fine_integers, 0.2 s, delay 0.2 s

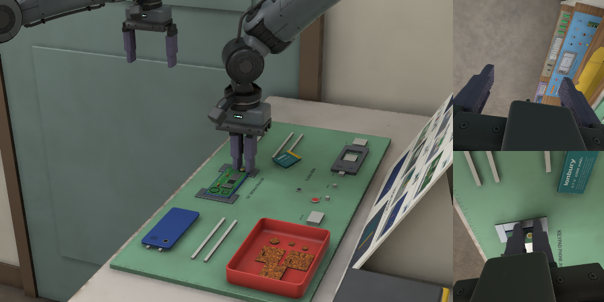R 215 -303 29, 0 0 -100, -1 -100 0, 15. L 463 17 126, 0 0 -100, 0 -100 0, 94. Base. Camera -965 -754 661, 83 34 -43, 37 -93 -2
21519,-30329,2883,31400,-81,70,1487,46299,1673,12639,-31415,0,2,9400,0,0,0

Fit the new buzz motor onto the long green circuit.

21573,-30377,3623,31396,-89,82,1487,46299,1670,12640,-31416,0,1,9400,-8,-8,0
